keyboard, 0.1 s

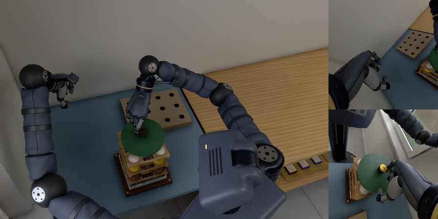R -19 931 704, 0 100 0, -30 0 -95, 39, tips 15 11 112, 14 88 114, 7 43 74, -10 40 66, -21 39 60. L -268 822 715, 15 99 -5, -4 -4 -100, 24, tips 16 -20 106, 16 -74 108, 6 -43 74, -10 -40 66, -21 -39 60. Base. Camera 1199, 5 77 64, 100 -7 0

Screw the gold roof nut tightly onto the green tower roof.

R> x4 index 0 -2 0 L> x1
